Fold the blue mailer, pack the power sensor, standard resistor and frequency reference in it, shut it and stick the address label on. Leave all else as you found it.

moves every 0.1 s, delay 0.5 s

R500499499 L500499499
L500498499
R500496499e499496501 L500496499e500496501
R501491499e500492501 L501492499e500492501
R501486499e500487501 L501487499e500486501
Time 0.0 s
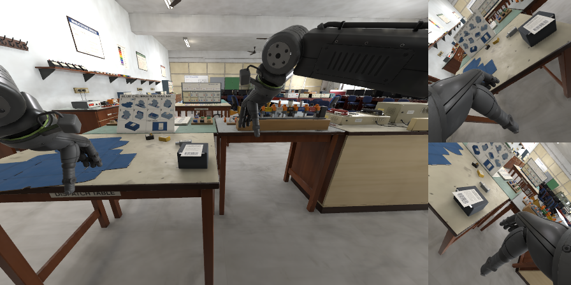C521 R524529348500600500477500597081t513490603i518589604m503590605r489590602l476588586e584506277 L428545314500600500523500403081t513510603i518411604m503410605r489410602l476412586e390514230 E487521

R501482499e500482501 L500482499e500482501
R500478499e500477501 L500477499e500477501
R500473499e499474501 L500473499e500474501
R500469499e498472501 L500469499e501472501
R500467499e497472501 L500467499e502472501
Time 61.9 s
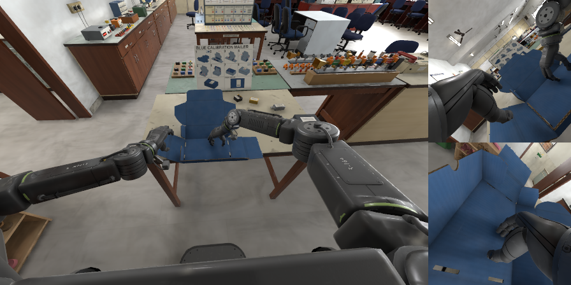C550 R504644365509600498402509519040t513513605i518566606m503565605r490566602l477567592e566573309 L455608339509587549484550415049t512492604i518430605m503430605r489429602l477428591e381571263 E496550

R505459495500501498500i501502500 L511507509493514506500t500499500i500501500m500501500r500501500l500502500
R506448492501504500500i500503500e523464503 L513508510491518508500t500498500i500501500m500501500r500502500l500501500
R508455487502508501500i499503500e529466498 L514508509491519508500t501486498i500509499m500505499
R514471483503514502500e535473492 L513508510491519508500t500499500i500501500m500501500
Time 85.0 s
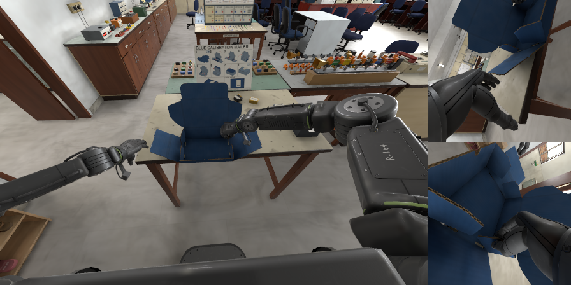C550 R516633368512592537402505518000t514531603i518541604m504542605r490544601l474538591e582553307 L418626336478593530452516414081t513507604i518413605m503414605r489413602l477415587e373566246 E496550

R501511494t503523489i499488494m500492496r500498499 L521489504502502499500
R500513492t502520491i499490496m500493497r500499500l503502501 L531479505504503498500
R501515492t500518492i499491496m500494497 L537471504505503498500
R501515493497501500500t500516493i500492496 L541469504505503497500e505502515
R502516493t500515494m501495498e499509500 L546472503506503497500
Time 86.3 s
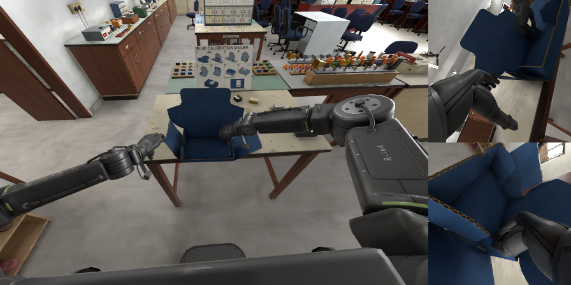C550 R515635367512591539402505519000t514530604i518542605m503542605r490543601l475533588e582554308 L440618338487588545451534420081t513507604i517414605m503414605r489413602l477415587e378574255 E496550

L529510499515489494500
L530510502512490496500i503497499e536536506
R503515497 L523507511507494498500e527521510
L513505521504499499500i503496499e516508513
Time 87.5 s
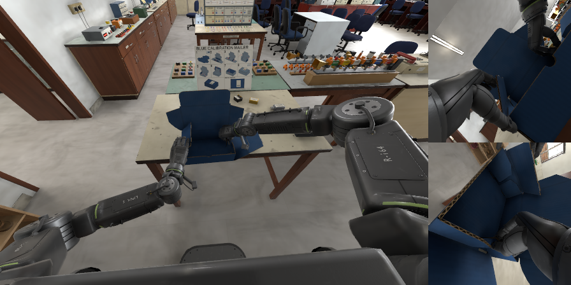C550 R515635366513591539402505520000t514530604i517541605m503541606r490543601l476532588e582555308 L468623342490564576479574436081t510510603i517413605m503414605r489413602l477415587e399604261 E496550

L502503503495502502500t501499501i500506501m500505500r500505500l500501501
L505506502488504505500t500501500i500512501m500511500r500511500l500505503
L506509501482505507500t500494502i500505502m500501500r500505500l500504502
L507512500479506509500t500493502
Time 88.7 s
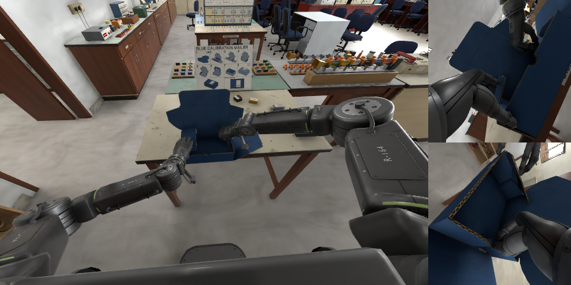C550 R515635366513591539402505519000t514530604i517541605m503541606r490543601l475533588e582555308 L470627343487582556465549420072t512503605i517418606m503418605r489422602l477421590e399599268 E496550

L504511504478501511500
L502512503478499511500t500494501i501503500m501502500e520484526
L501511502482499509500t500493501i500503500e516482523
L500508502489499506500t500493501i500503500
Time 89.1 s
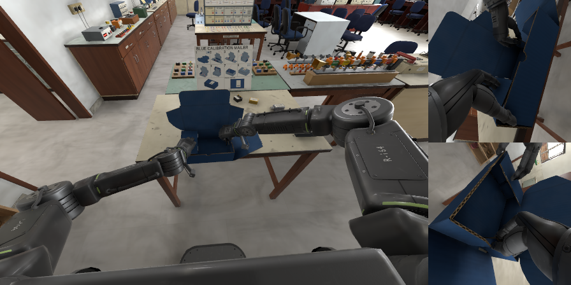C550 R515635366513591539402505519000t514530604i517541605m503541606r490543601l475533588e582555308 L470630344480591536455524414069t513501606i516420605m503420606r489423602l477422591e401593276 E496550

Lt500492500i500503500m500502500r500502500l500499500
L499503502498499501500t500492500i500503500m500503500
Lt500492499i500503500r500503500l499500500
Lt500491499i500504500m500504500r500505500l500502500
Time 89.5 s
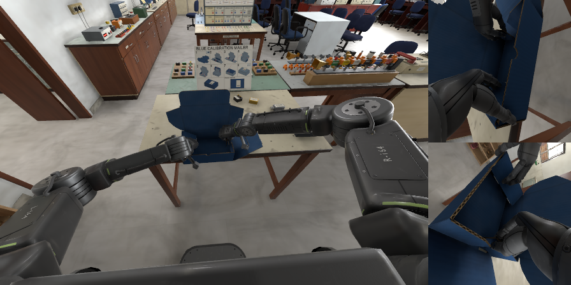C550 R515635366513591539402505519000t514530604i517541605m503541606r490543601l475533588e582555308 L471634344468594512453495412066t513500606i517423606m503420605r489423602l477424591e407589284 E496550

Lt500489499i500505500m500504500
Lt500487498i500506499m500505499r500507500l500503500
Lt500486498i500506499m500506499r500508500l500503500
L500502502500501500500t500486497i500506499m500506499l500504500
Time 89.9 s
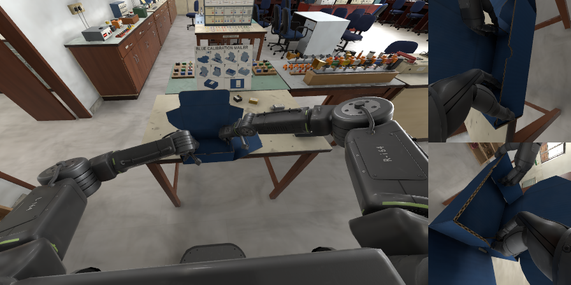C550 R515635366513591539402505519000t514530604i517541605m503541606r490543601l475533588e582555308 L471635343463593504454485413056t513493607i517427606m504423605r489422602l477424591e409585288 E496550

L496502499500507500500t500495499i500499500m500501500r500504501l500500501e490493498
L492502496500514499500t499507500i500491501m500495501r500499501l500497500e481489493
L489502494500519499500t499515500i500486500m500491501r500496500l500492499
L488502494500522499500t498517500i500488500m500491501r500496500
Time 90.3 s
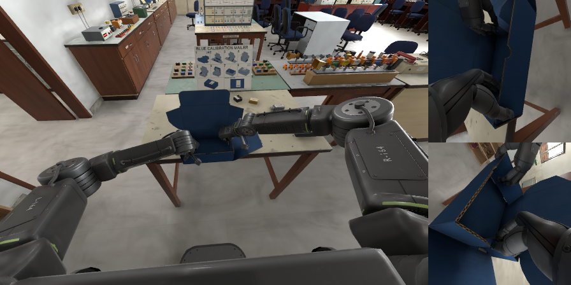C550 R515635366513591539402505519000t514530604i517541605m503541606r490543601l475533588e582555308 L471635343463593503454485413047t514490606i517432606m504427605r489423602l477426591e409585288 E496550

L489502496500523499500t499511499m500493500
L490501498500523500500t500504499m500496500r500498500l500498499
L492502502500523500500r501499500
L494502505500523499500r501500500
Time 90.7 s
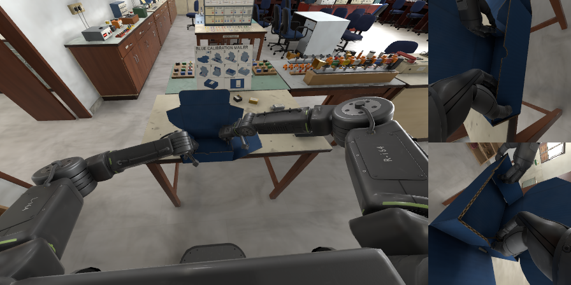C550 R515635366512591539402505519000t514530604i517541605m503541606r490543601l475533588e581555308 L469635343463593507448485416040t514484605i517434606m504430605r489425602l477427592e406584287 E496550

L495503508500522499500m500502500r501501500
L495503510500522498500m500503501r500501500
R503512497 L496505511501522497500
R503509497 L496506512502522495500i500501500m499502501
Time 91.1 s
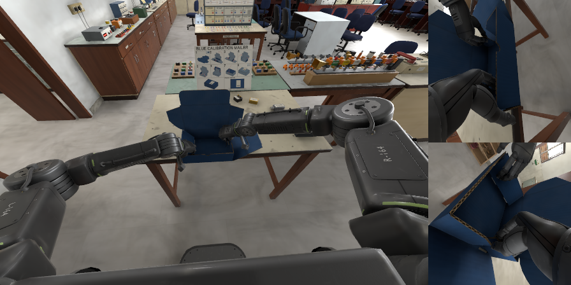C550 R515635366512591539402505519000t514530604i517541605m503541606r490543601l475533588e582555308 L466635341467593517427486433067t512500604i517422606m504419605r489420602l477421590e399580283 E496550

R503506497 L496509513503521493500m499502500
R503503497 L496510514504520492500i500502500
R502501497 L496511513505519491500
R502499496 L496511511506518490500
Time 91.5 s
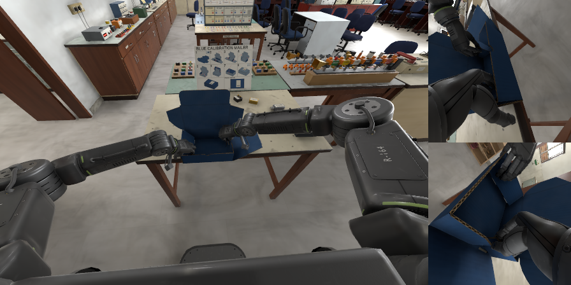C550 R515635366513591539402505519000t514530604i517541605m503541606r490543601l475533588e582555308 L464636343474593525412488455066t513499604i517421605m504420605r490421602l477421590e395577281 E496550

L497508507505512493500m501500500
R500500495 L498504503504506496500
L499501500
Rt501514495l503503502
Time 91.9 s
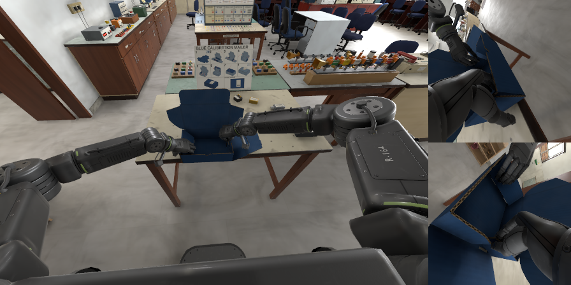C550 R515635366513592538402505519000t514530604i517541605m503541606r490543601l475533588e582555307 L463638346486594532403494476065t513499604i518421605m503422606r490421602l477421590e394576280 E496550

R500502497499500500500
Li501501500
hold
hold
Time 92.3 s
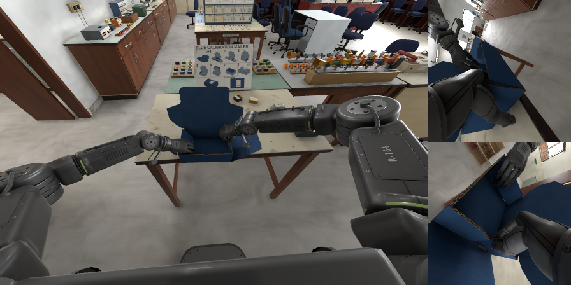C550 R515634365512592536402505520000t513530604i517541605m503542606r490543601l475535590e583554305 L462641349502592538400505494065t513499604i518422605m503422606r490421602l477421590e394579277 E496550

Ri499493497l504503500
hold
L500500498
L499500498
